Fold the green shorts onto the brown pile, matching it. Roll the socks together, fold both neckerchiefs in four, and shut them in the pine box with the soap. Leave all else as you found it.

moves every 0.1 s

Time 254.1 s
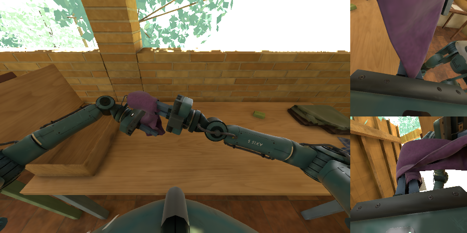C540 R474544329407474525472596493004e596572293 L479583331587544477474500403006e386567285 E500540

R500500500521505494500 L499497500
R500501500526507493500e498506497 L499496501
R500500500529508492500 L499496501
R500500500529508492500 L499495500
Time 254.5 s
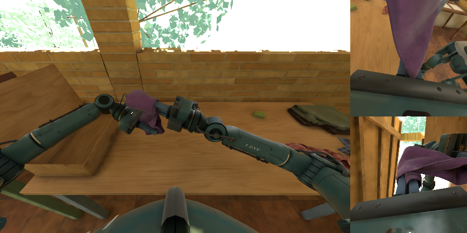C540 R473544328407474525482594530004e594578291 L479582332587544477474500403006e385566285 E500540

R500500501529508492500 L499494500
R500500500529507492500 L499494500
R500500500529507492500 L499494500
R501500500530508492500 L499494500
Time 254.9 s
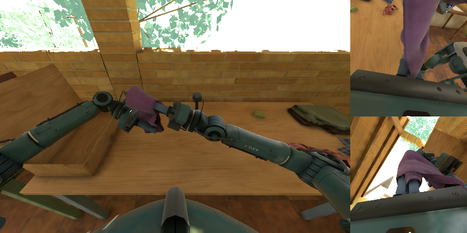C540 R473544328407475525498573568004e594576292 L478579332587544477474500403006e385565286 E500540

R501500500529508493500 L500494500
R500499500528507493500 L500494500
R500500501523506494500 L500495500
R500500501517505495500 L499496500
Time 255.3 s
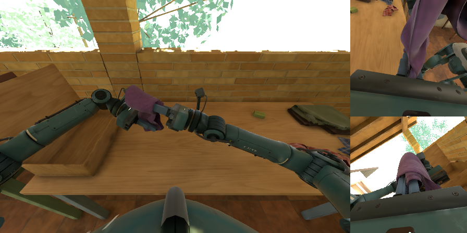C540 R473544328407474525513540591004e594576292 L478577332587544477474500403006e385564286 E500540

hold
R500499499503501499500
R500500499501500500500
R500500500
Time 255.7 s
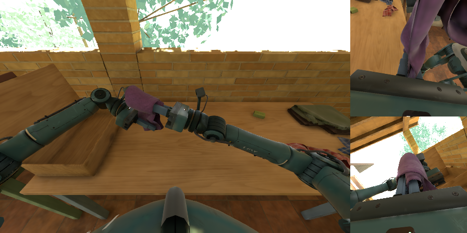C540 R473544328407474525516532593004e594576291 L478576332587544477474500403006e385564286 E500540

hold
hold
hold
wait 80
R500500500506502498500 L500499500
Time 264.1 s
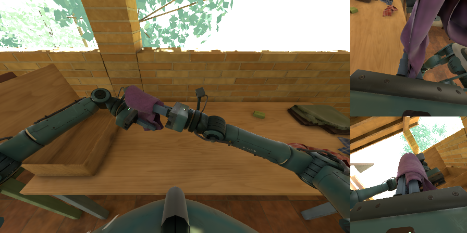C540 R473544329407474525516533593004e594576291 L478576332587544477474500403006e385564286 E500540

R500500500513503497500 L501498500
R500500500520505495500 L501497500
R501500500526507493500 L501497500
R500499500528508492500 L501496500
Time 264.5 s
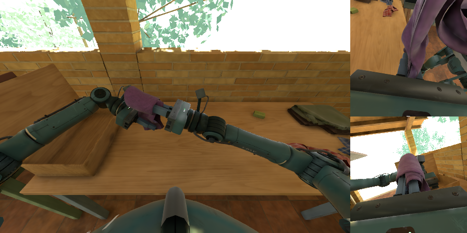C540 R473544328407474525524505597004e594576291 L479575332587544477474500403006e385564286 E500540

R500499500529508492500 L501496500
R500499500529507493500 L501496500
R501500500527507493500 L501497500
R501500500522506494500 L500497500
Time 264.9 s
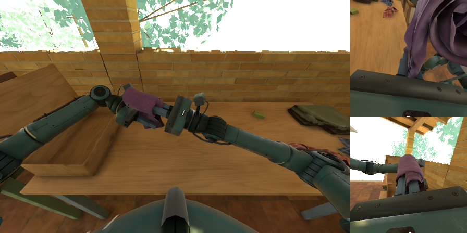C540 R473544328407474525533463587004e594576292 L479574332587544477474500403006e385563287 E500540

R500499500517505495500 L500498499
R500499500
R500499500503501500500
hold
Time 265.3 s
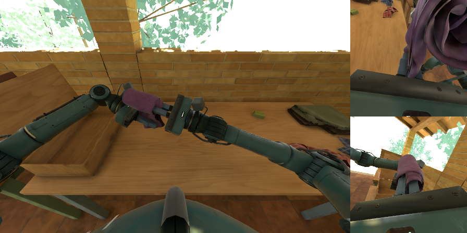C540 R473544328407474525535449578004e594576291 L479573331587544477474500403006e385563287 E500540

hold
hold
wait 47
L500500500500500500510
hold
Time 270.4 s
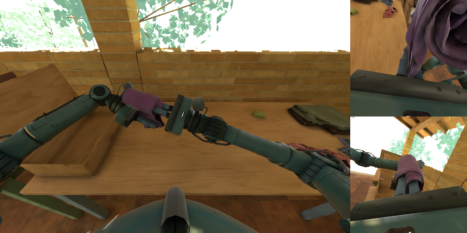C540 R473544328407474525536449578004e594576291 L479573331587544477474500403011e385563287 E500540

L499501501500500500511
hold
L497500501500500499517
L494500501
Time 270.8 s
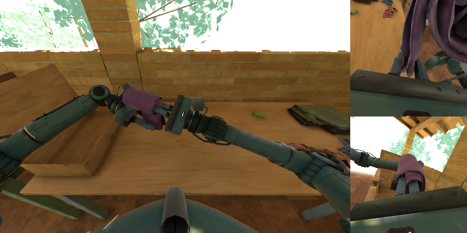C540 R473544328407474525536449578004e594576291 L478573332587543477474500404031e385563287 E500540

L486500503500499500525
L476500506
L468500507500500501523e490492492
L467499507501501503500
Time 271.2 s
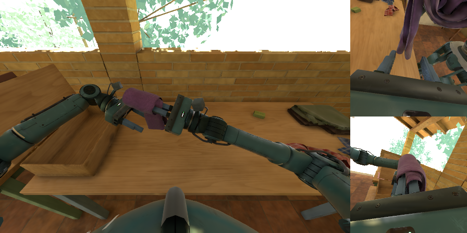C540 R473544328407474525536449578004e594577291 L467573334587545477474500403064e382562284 E500540

L468493506502500506521
L470484505502500508500
L475477504502500510514
L484476503502501513500
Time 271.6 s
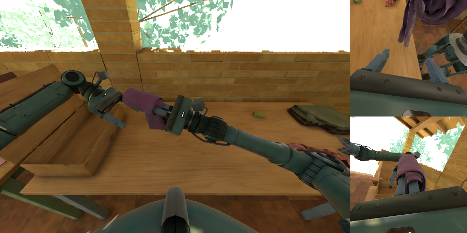C540 R473544329407474525536449578004e594577291 L456566336580556479474500403088e379556283 E500540

L493476501503501515500
L500476499503501516500
L502476497502502516500
L504476497502502517500e511475516
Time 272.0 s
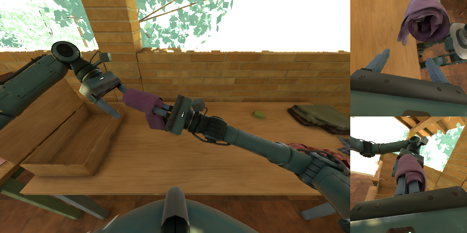C540 R473544328407474525536449578004e594577291 L455556336564574479472497404088e382547289 E500540

L504478497503502517503e513473517
L505482496503502517500
L506487496502502517500
L507490497502501516500e517477514
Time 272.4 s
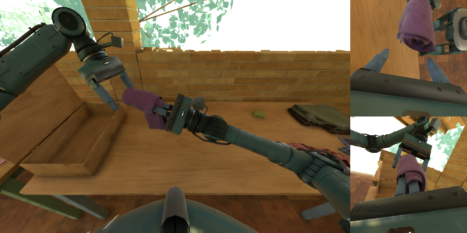C540 R473544328407474525536449578004e594576292 L457548334542589481471494404091e388536295 E500540

L508494497501501517500e516473511
L509495496501501517500e517471510
L512496495501501517500e520470510
L514497494501501517500e523472510
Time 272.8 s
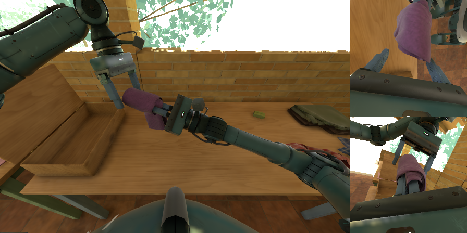C540 R473544328407474525536449578004e594576291 L462547332518597482472488405091e395524300 E500540

L514497495501501516500e524472508
L514497496501501514500e523474506
L512498496500501511500e520478504
L509500497500501508500e516483502
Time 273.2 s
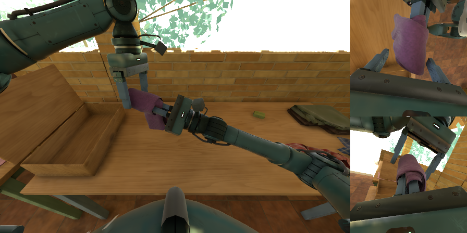C540 R473545328407474525536449578004e594577291 L467546331499598483474483405091e405514303 E500540

L505500498501500505500e510490501
R500500500 Le504495500
L500500500500500500500
hold
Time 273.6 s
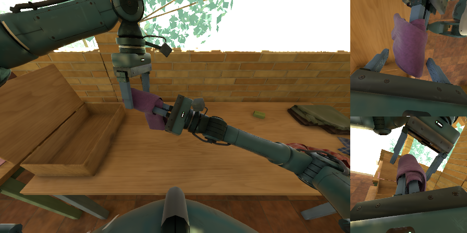C540 R473544328407474525536449578004e594577291 L468546330496599483475483405091e407511303 E500540

hold
hold
L501501500500500500497
L501502499e500496498
L502503499500500500497e500493497
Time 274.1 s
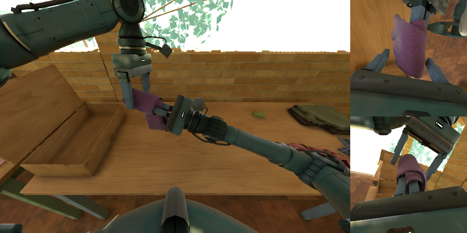C540 R473544328407474525536449578004e594577291 L468547330496598483475483405088e408510303 E500540

L501502499e499494497
L501501499500500500497e500497499
Le500499500
L500500500500500500497
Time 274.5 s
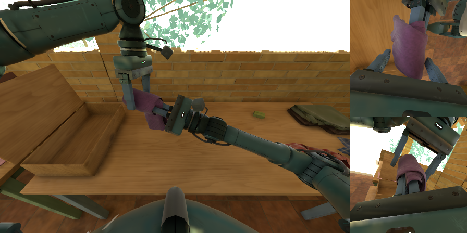C540 R473545328407474525536449578004e594577291 L469547330496598483475483405084e407509302 E500540

hold
L500501500500500500497
hold
L500500500500500500497
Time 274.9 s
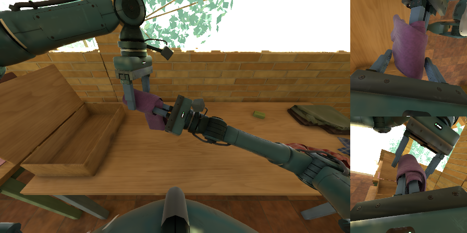C540 R473545328407474525536449578004e594577291 L469548330496598483475483405078e407509302 E500540

hold
L500499500500500500497
hold
L500500500500500500497
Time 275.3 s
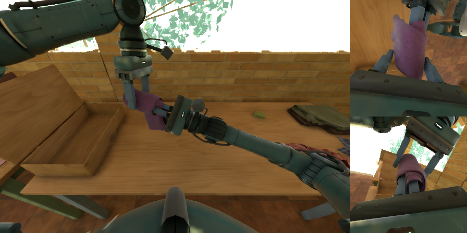C540 R473545328407474525536449578004e594577291 L469547330496598483475483405072e407509302 E500540

hold
L500500500500500500497
hold
L500500500500500500497
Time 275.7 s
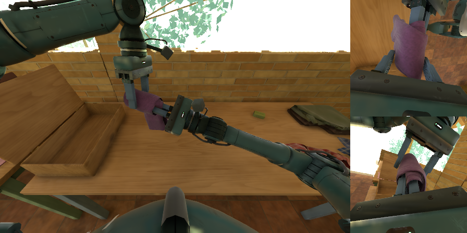C540 R473545328407474525536449578004e594577291 L469547330496598483475483405066e407509302 E500540

hold
L500500500500500500497
hold
L500500500500500500497
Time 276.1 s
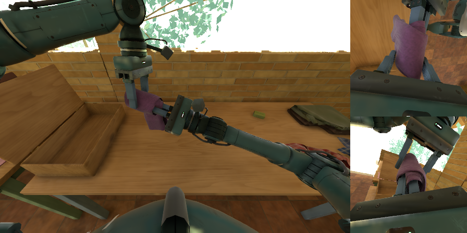C540 R473545328407474525536449578004e594577291 L469547330496598483475483405060e407509302 E500540

hold
L500500500500500500497
hold
L500500500500500500497
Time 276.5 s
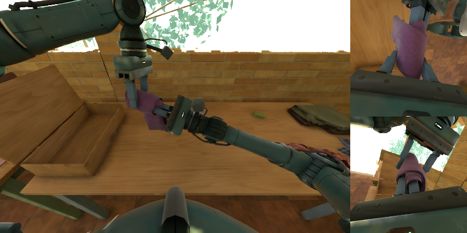C540 R473545328407474525536449578004e594577291 L469547330496598483475483405054e407509302 E500540

hold
L500500500500500500497
hold
L500500500500500500497
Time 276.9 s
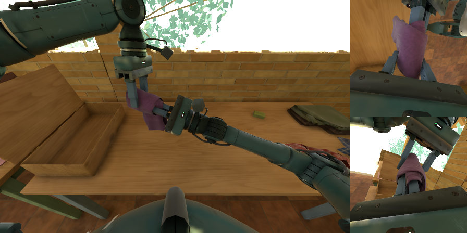C540 R474545328407474525536449578004e594577291 L469547330496598483475483405048e407509302 E500540

hold
L500500500500500500497
hold
L500500500500500500497
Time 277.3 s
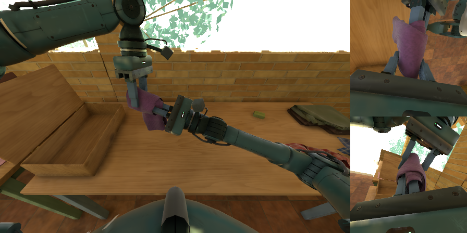C540 R474545329407474525536449578004e594577291 L469548330496598483474483405043e407509302 E500540

hold
L500500500500500500497
hold
L500500500500500500497
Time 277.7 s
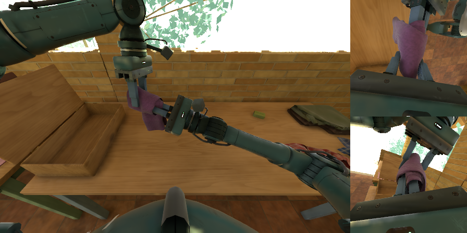C540 R474545329407474525536449578004e594577291 L469548330496598483474483405038e407509302 E500540

hold
L501500500500500500497
hold
L500500500500500500497
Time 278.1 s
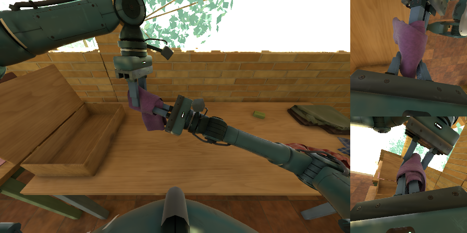C540 R474545329407474525536449578004e594577291 L469548330495598483474483405033e408509302 E500540

hold
L500500500500500500497
hold
L501500501500500500497
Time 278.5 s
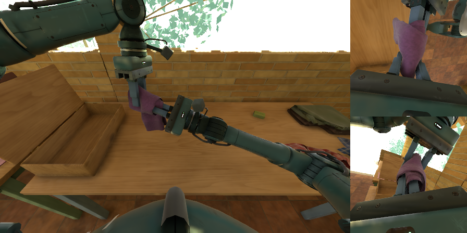C540 R474545328407474525536449578004e594577291 L469548330495598483474483405030e407509302 E500540

hold
L500500500
hold
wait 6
R500500500500500499510
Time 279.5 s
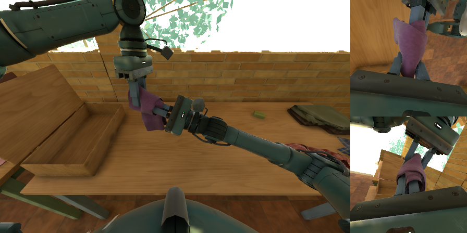C540 R474545329407474525536449578004e594577291 L469547330495598483474483405028e408509302 E500540

R500500500500500499505
hold
L500500500500500500497
hold
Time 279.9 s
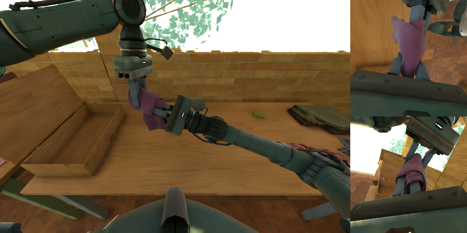C540 R474545328407475525535449578008e595576291 L469547330495599483474483405027e408509302 E500540

hold
hold
hold
R501500500
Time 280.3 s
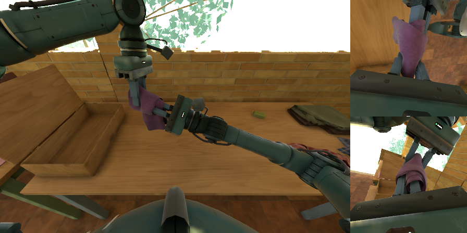C540 R474545328407475525535449578008e595576291 L469547330495599483475483405027e408509302 E500540

R503501499500499501500
R505502498499499501500
R507502498
R508502498498500500500 L500500500500500500497
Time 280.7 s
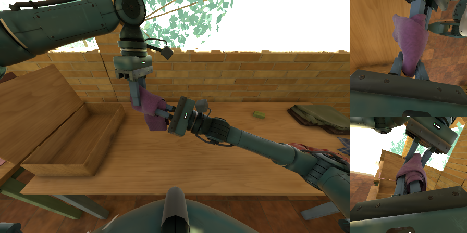C540 R476545328407474525535450579008e596576290 L469547330495599483474483405025e408509302 E500540

R508502498
R508502498498500501500 L500500500500500500497
R508502498498499501500
R506501498 L500500500500500500497
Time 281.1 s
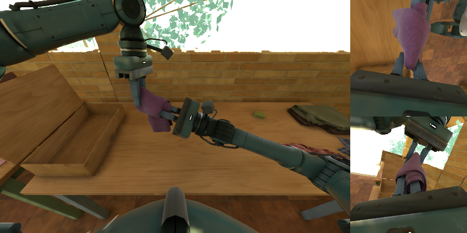C540 R479546327407474525535452581008e600575288 L469548330496599483474483405018e408509302 E500540

R504501499
L500500500500500500497
hold
L500500500500500500497
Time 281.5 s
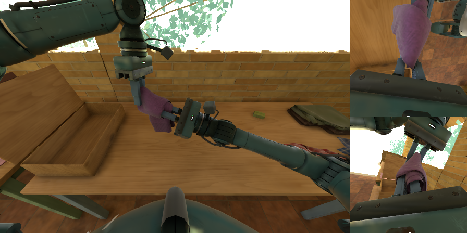C540 R480547327407474525535452581008e601575287 L469548330496599483474483405013e408509302 E500540

hold
L500500500500500500497
hold
L500500500500500500497
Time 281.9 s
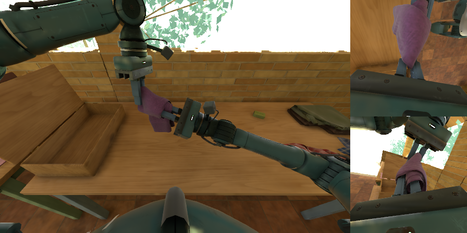C540 R480547327407474525535452581008e601575287 L469548330496599483474483405008e408509302 E500540

hold
hold
hold
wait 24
L500500500500500500511
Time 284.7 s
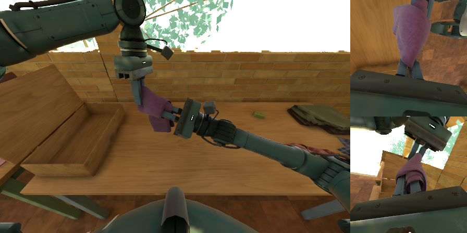C540 R480547327407474525535452581008e601575287 L469548330496599483474483405008e408509302 E500540

hold
Le500495498
hold
R500500500500500500503 L500500500500500500515
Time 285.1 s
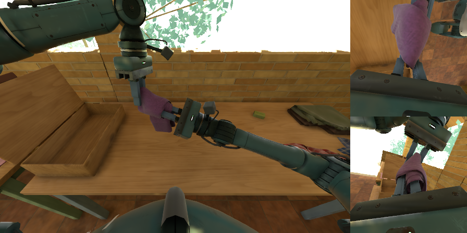C540 R480547327407474525535452581008e601575287 L469548330496599483474483405022e407508302 E500540

L500500500
hold
hold
L500500500500500500512
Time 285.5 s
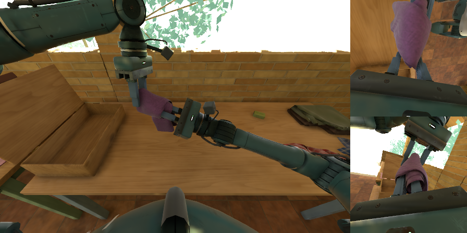C540 R480547327407474525535452581011e601575287 L469548330496598483474483405037e408508302 E500540

hold
hold
hold
L501500500
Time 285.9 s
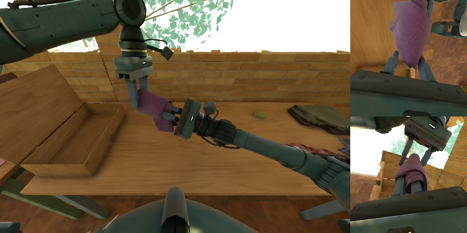C540 R480547327407474525535452581011e601575287 L469548330496598483474483405046e408508302 E500540

L504501499
L507502498500500500504
L511503497
L514503497
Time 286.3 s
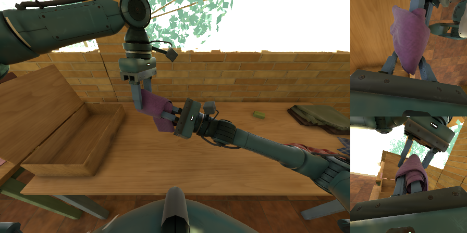C540 R480547327407474525535452581011e601575287 L472549329495598483474483405050e409508303 E500540

L512503497
L509503498
L505502499
hold
